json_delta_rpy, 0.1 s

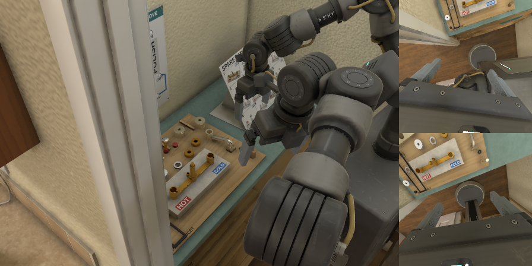R 457 -19 363, 0 0 -100, 0 -100 0, 110. L 196 243 554, 21 2 -98, -36 -93 -10, 110. Base. Camera -109 711 1129, 54 -48 -69, -67 -74 0

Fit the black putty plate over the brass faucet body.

{"base": {"forward": 0.0, "left": 0.0, "turn_left": 0.2}}
